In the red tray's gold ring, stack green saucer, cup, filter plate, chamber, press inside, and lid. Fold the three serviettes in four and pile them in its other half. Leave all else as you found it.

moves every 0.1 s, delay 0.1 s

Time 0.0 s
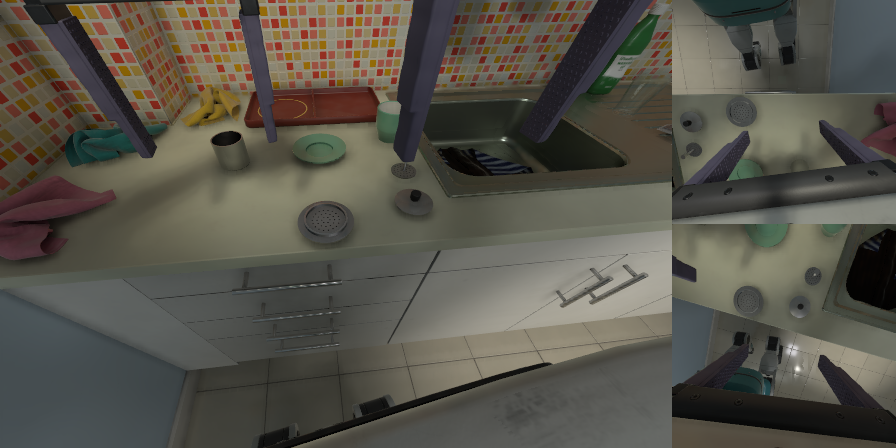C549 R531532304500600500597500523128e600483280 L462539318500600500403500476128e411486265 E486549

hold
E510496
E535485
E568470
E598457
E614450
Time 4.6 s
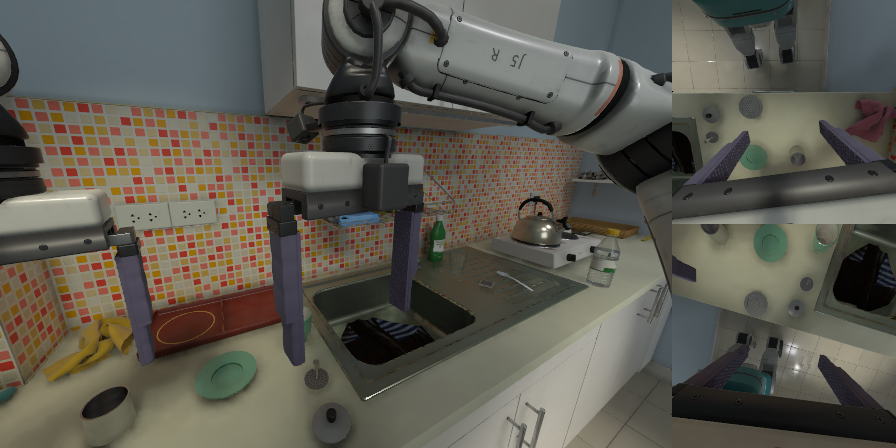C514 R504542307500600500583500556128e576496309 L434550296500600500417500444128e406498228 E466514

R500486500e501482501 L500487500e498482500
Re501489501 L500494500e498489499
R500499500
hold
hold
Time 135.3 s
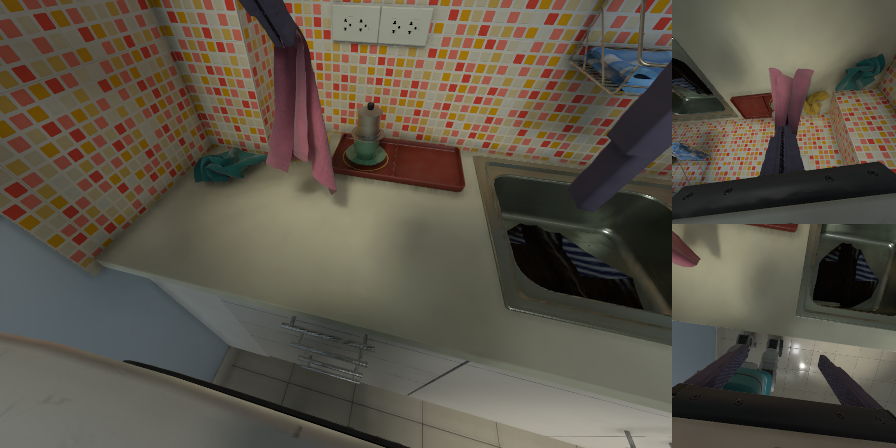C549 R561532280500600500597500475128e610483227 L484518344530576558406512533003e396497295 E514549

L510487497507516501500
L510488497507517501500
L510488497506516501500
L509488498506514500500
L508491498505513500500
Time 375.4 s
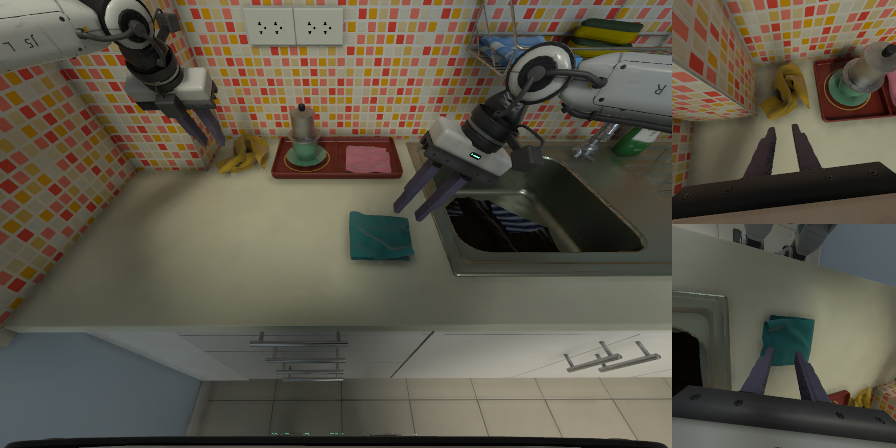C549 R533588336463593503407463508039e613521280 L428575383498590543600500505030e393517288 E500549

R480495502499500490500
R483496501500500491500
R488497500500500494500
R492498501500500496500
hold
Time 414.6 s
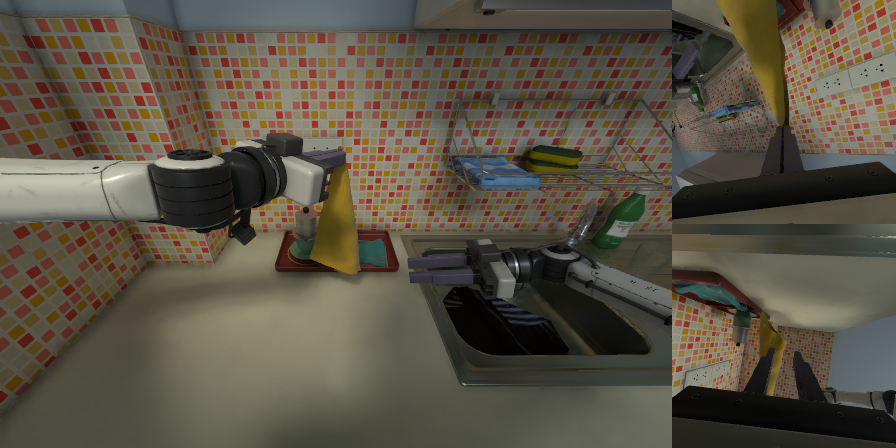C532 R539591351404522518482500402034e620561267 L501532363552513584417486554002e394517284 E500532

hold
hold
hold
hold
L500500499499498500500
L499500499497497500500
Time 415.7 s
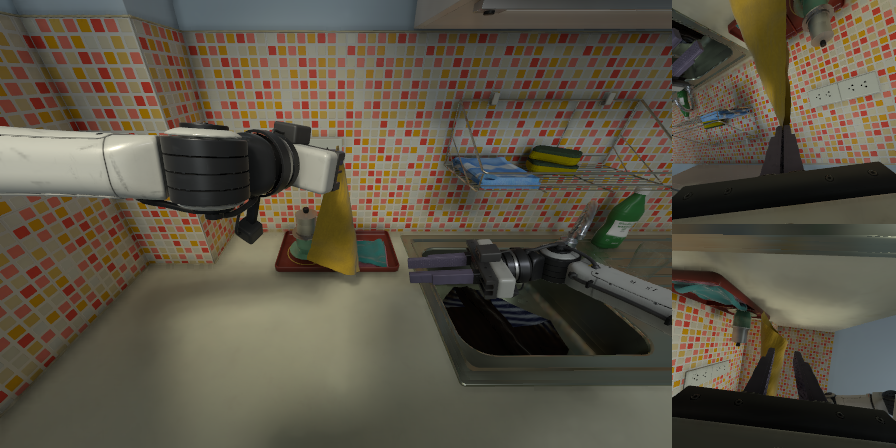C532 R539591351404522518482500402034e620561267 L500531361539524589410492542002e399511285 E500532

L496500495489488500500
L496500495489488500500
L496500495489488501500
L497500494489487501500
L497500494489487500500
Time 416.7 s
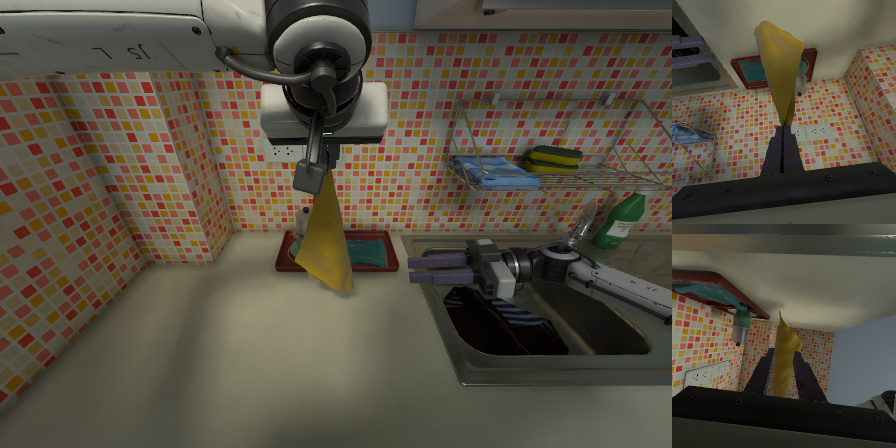C532 R539591351404522518482500402034e620561267 L496532355498560580400502497002e422496286 E500532

L497501495492487495500
L497501495492487496500
L498501494492487496500
L499501494492487495500
L498501494492487495500
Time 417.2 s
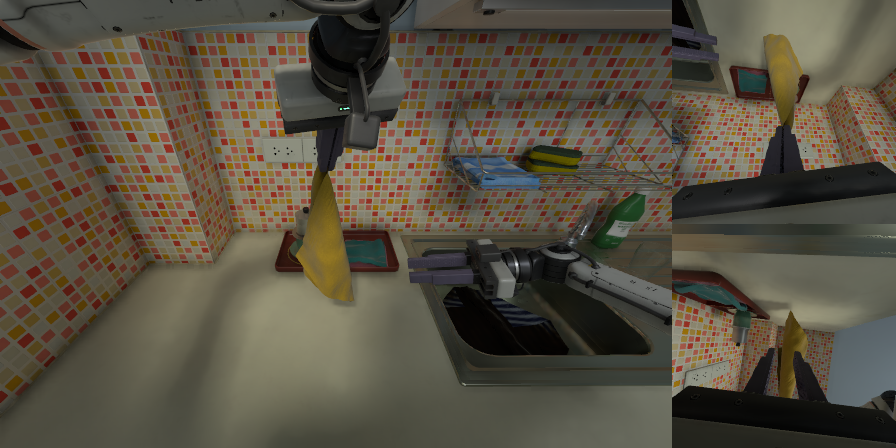C532 R539591351404522518482500402034e620561267 L495532352486573567405508471002e432494287 E500532

L498501494492487496500
L499501494492487496500
L499501494492487496500
L499501494492486495500e516499498
L499500494492487495500e516496496
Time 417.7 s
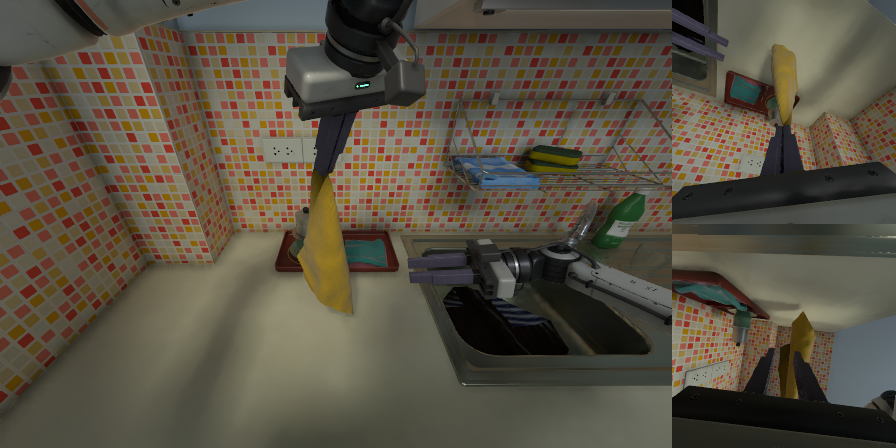C532 R539591351404522518482500402034e620561267 L494533348478584549416509447002e441495287 E500532

L499500494492487495500e516495495
L499501494493487495500e514496495
L499500494495486495500e511496495
L498500495496486494500e507498498
L498500496497486493500
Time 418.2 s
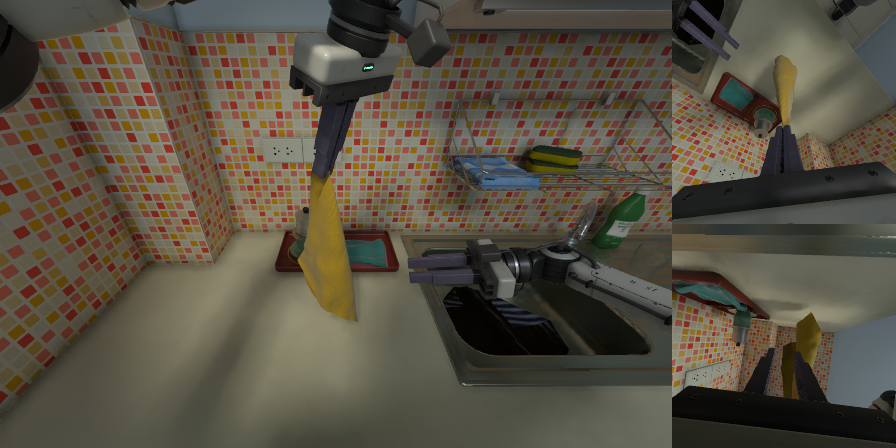C532 R539591351404522518482500402034e620561267 L493533345476592531434508426002e449493284 E500532

L498501497499486493500
L498501497499485493500
L498501496499485493500
L498501497499485493500
L499501497499486493500
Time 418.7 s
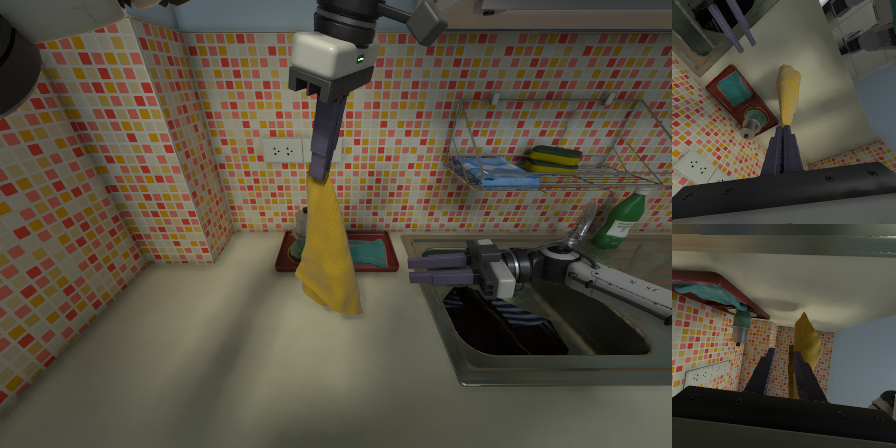C532 R539591351404522518482500402034e620561267 L492533343481596523459513410002e448493285 E500532

L499501497499486493500
L498501497499485493500
L498500497499485493500
L499500497500486493500
L499501497500486493500
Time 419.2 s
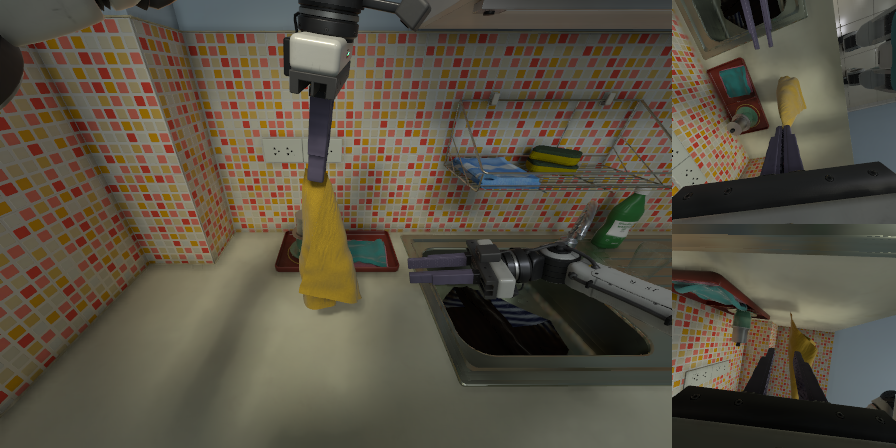C532 R539591351404522518482500402034e620561267 L491534341489598517487515402002e445494286 E500532

L499500497499485493500
L499500498499485494500
L500501498500485495500
L500501498500484496500
L499499498500484497500
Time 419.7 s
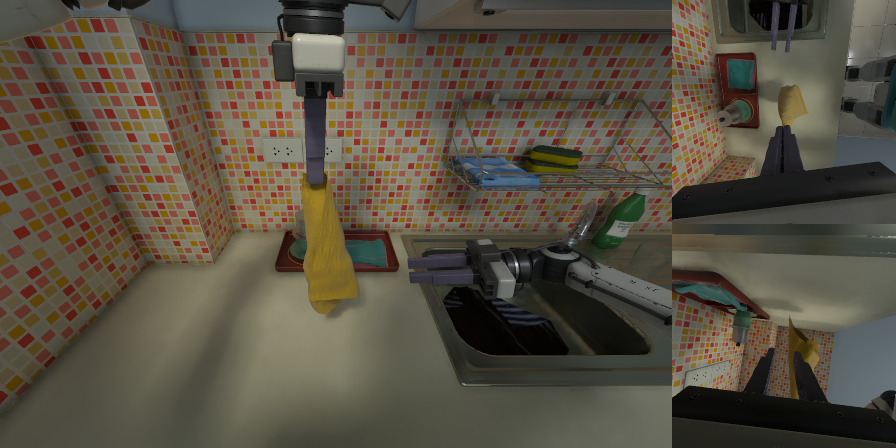C532 R539591351404522518482500402034e620561267 L491534340496599514518514403002e439494286 E500532

L500499499500484497500
L500500499500484497500
L500500499500484497500
L500500499500484497500
L500500498500484498500
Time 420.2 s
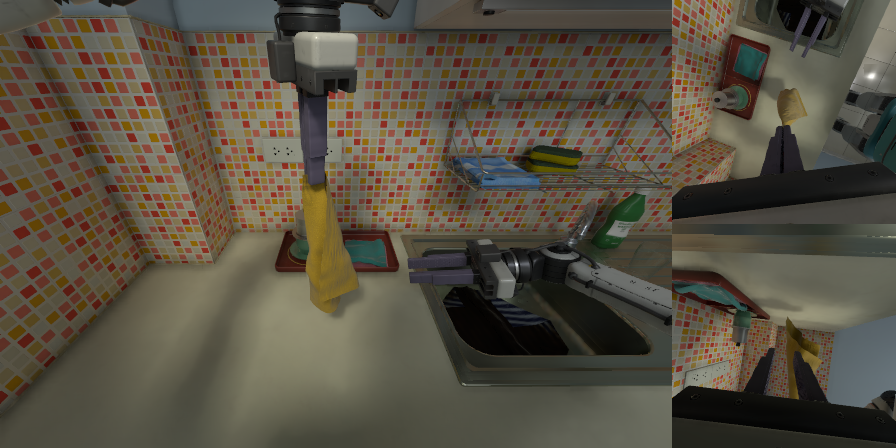C532 R539591351404522518482500402034e620561267 L491534339498599513548512413002e438493286 E500532

L500500498500484498500
L500500499500484497500
L500500499500484497500
L500500498500484497500
L500500498500484497500e499495497
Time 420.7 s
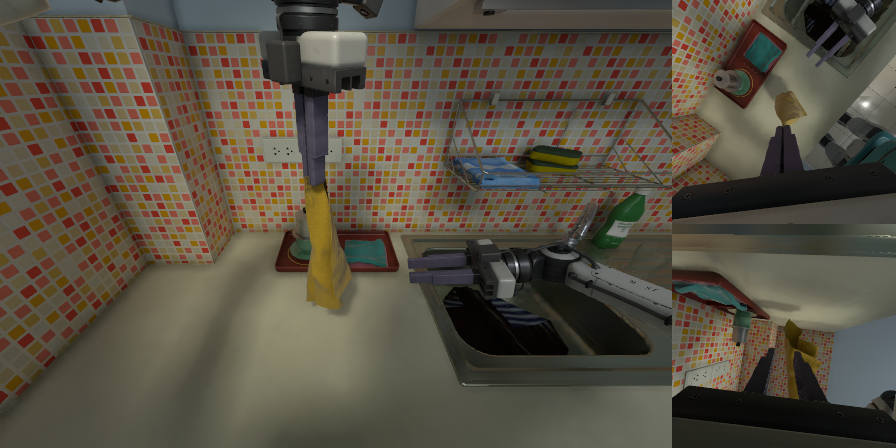C532 R539591351404522518482500402034e620561267 L491534338499599512573509432002e438492285 E500532

L500500499500484497500
L500500499500484497500
L500500499500484498500
L500500499499484498500
L500500500499484498500
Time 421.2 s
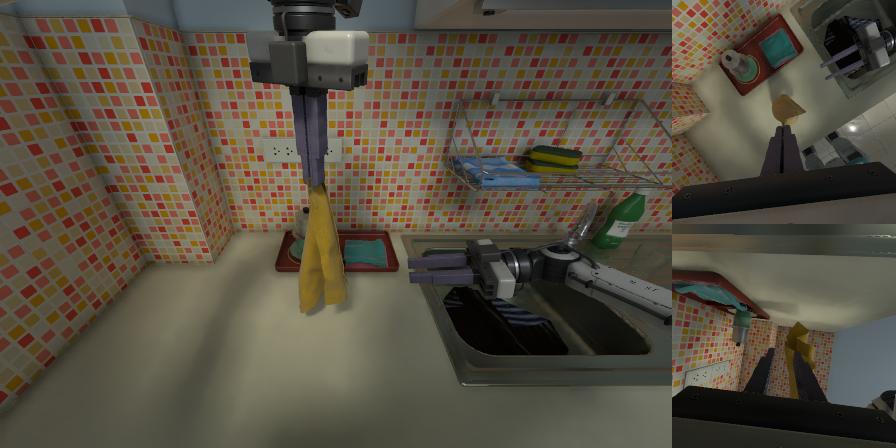C532 R539591351404522518482500402034e620561267 L491534338500599511590505458002e437491284 E500532

L500500500500484498500
L500500500500484498500
L500500500499484499500
L500500500499484499500
L500500500500484498500
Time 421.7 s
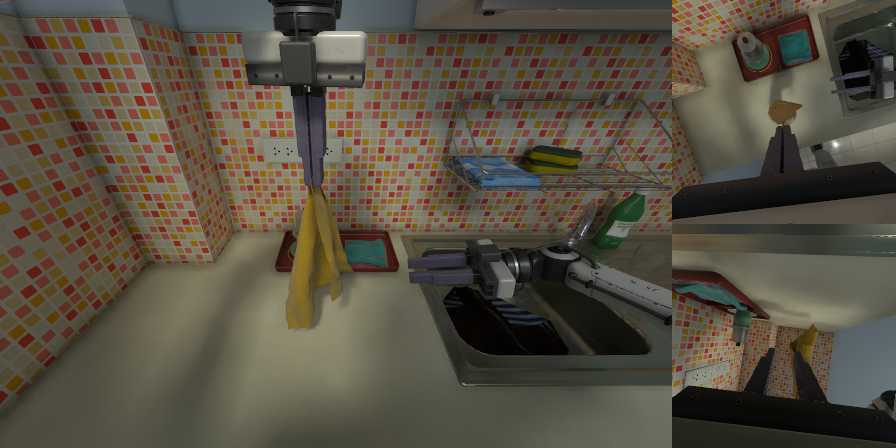C531 R539591351404522518482500402034e620561267 L491534338500600510599501488002e438490283 E500532

L500499500500484498500
L500499500499484499500
L500500500499484499500
L500501500499484498500
L500500500500484498500
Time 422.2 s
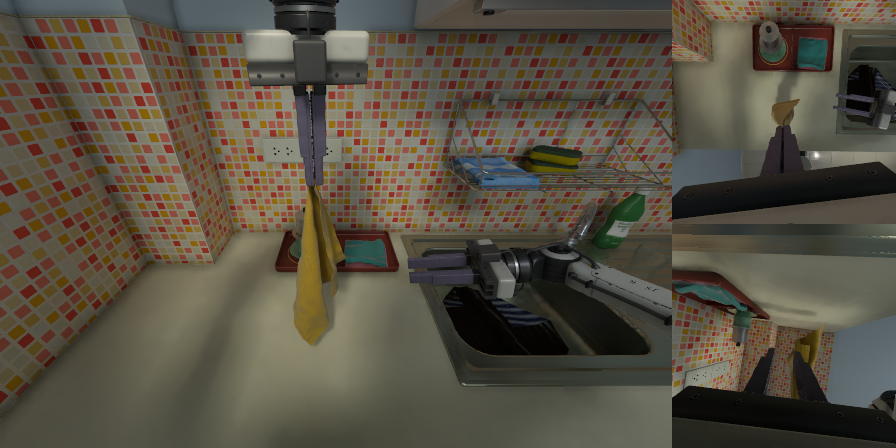C532 R539591351404522518482500402034e620561267 L491534338500600509598498519002e439490283 E500532

L500500500500484499500
L500500500499484499500
L500500500499486498500
L500500500500488499500
L500500500500491499500
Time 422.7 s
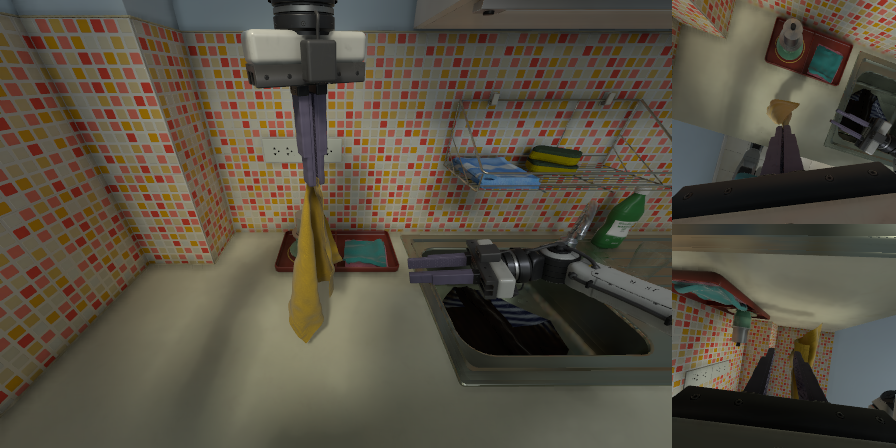C532 R539591351404522518482500402034e620561267 L491534338501600508589496546002e439489282 E500532

L500500500499495499500
L500500500499498500500
L500500500500499500500
hold
hold
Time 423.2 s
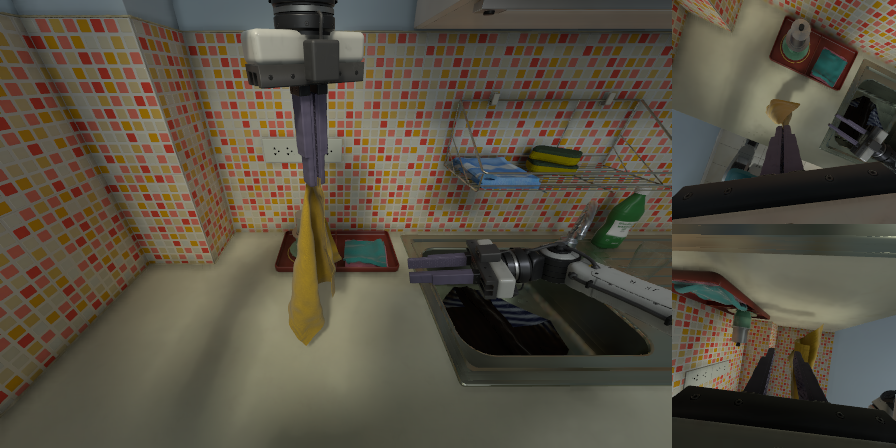C532 R539591351404522518482500402034e620561267 L491534338501600507585495553002e440489282 E500532

hold
hold
hold
hold
hold
hold
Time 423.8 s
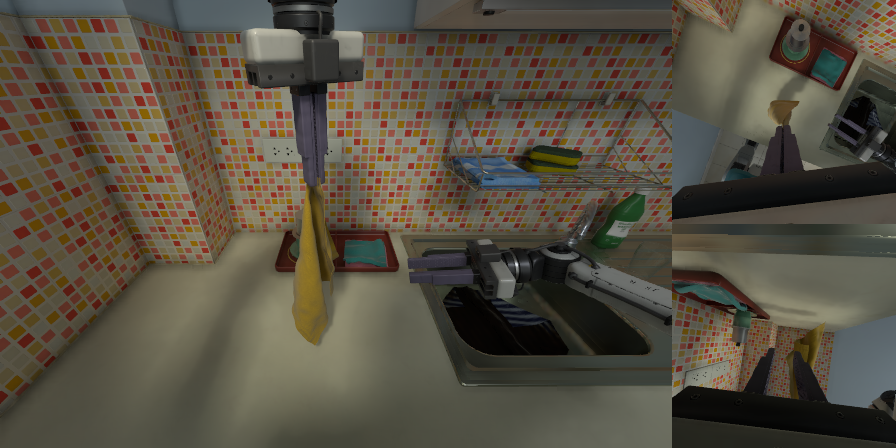C532 R539591351404522518482500402034e620561267 L491534338501600507585495553002e439489282 E500532

hold
hold
hold
hold
hold
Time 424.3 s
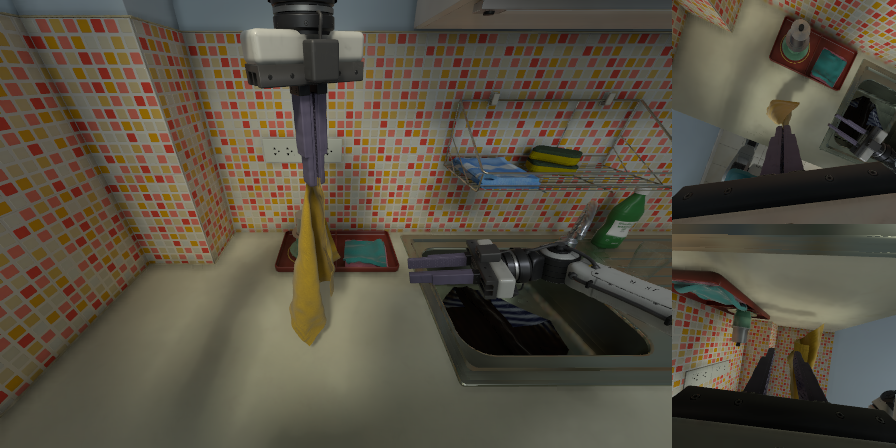C532 R539591351404522518482500402034e620561267 L491534338501600507585495553002e439489282 E500532

hold
hold
hold
hold
R494498500500498501500
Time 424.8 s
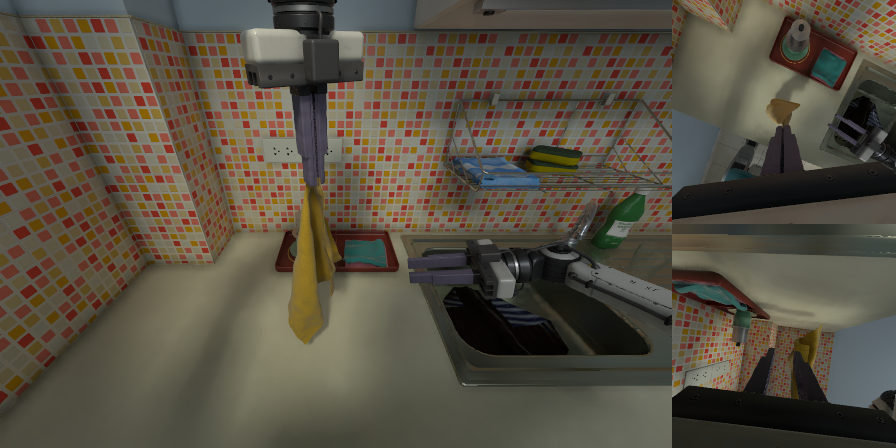C532 R539591351404522518482500402034e620561267 L491534338501600507585495553002e439489282 E500532

R488495501500496502500
R480491502500494503500
R473488502500491504500
R468486502500489504500
R467485502500489505500
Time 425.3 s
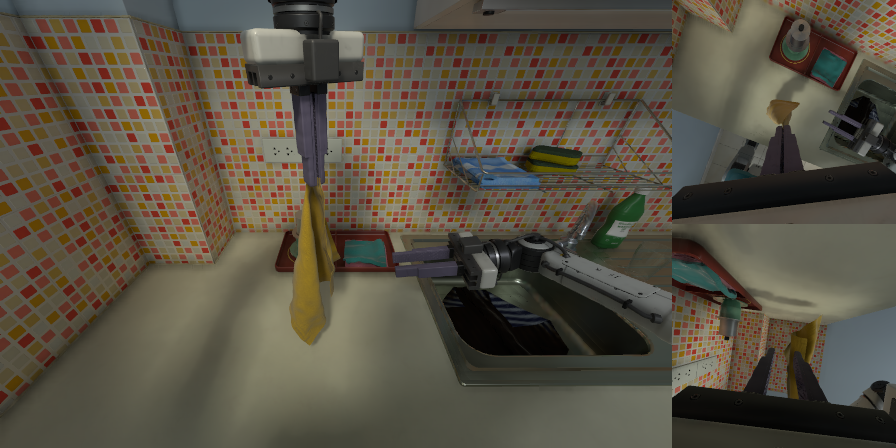C531 R529586352402517506494499400034e614562274 L491534338501600508585495553002e439489282 E500532

R468485502500490505500
R471486502500491504500
R478490501500493503500
R486494501501496502500
R493497501501498501500
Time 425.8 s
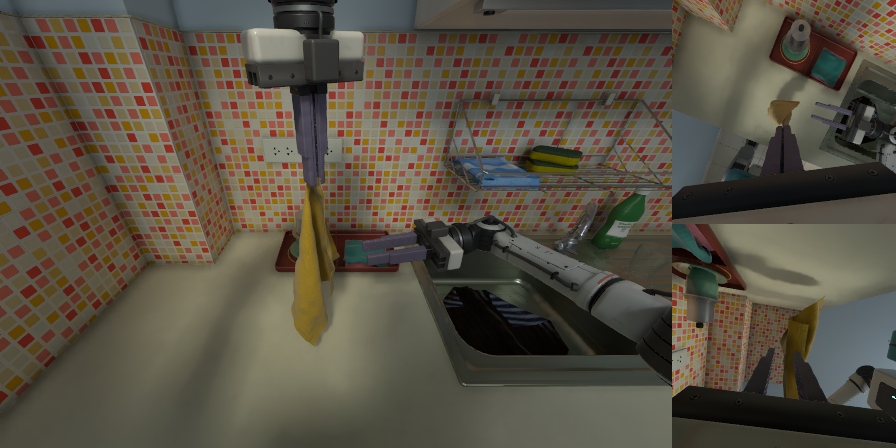C532 R514580353401510489511500401034e599563287 L491534338501600508585495553002e440489282 E500532

R498499500
hold
hold
hold
hold
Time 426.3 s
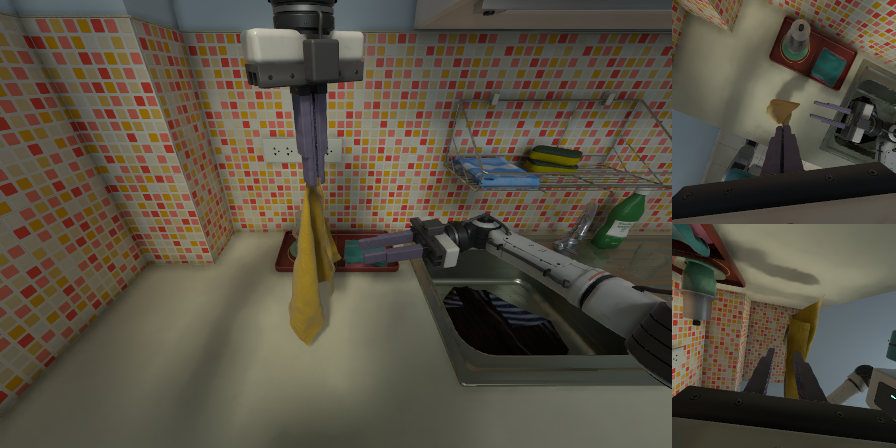C532 R513579353401509488512500401034e596563289 L491534338501600507585495553002e439489282 E500532

hold
hold
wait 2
R497500500500500500495
R493501499
R488502499
